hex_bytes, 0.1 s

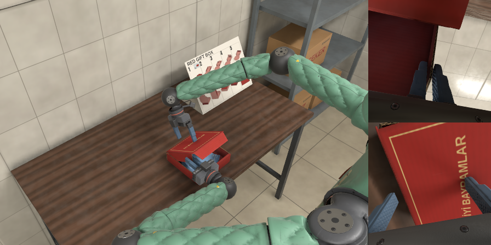R 6 1113 1111, 32 88 -34, 61 -47 -64, 107. L 19 1089 955, -67 1 74, -74 -3 -67, 10. Base. Camera 1214, 0 68 74, 100 0 0

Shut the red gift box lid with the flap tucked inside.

8047FD809800800800068800800800800800800C7A800800800
